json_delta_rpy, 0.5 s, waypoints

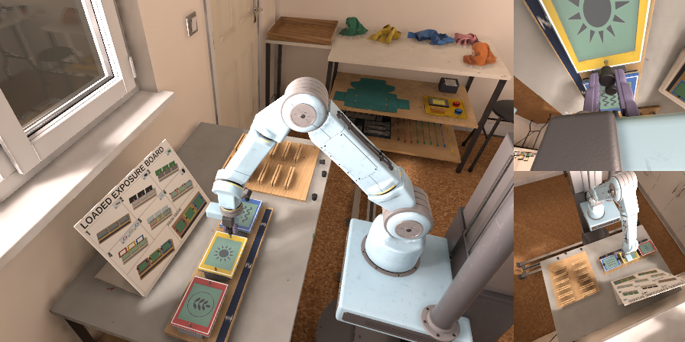R 535 56 831, 0 0 -100, 100 2 0, 20. Base. Camera 244 689 1665, 24 -72 -65, -95 -30 -1

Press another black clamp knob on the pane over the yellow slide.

{"arm": {"position": {"x": 1.0, "y": 0.9, "z": -13.6}, "grip": 0.00}}
